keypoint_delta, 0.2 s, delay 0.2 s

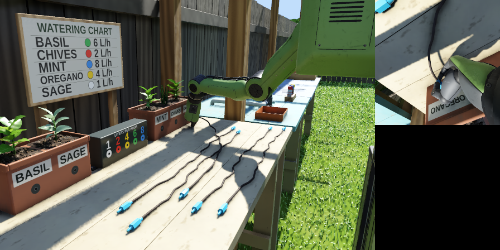R 29 333 1362, -7 39 92, -19 90 -40, 0, tips 20 37 105, 18 59 108, 7 45 63, -10 43 56. Base. Camera 370, 0 26 96, 100 0 0

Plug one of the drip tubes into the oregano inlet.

R493496501499496503497504499t498505498i501493497m500499500 B500500500
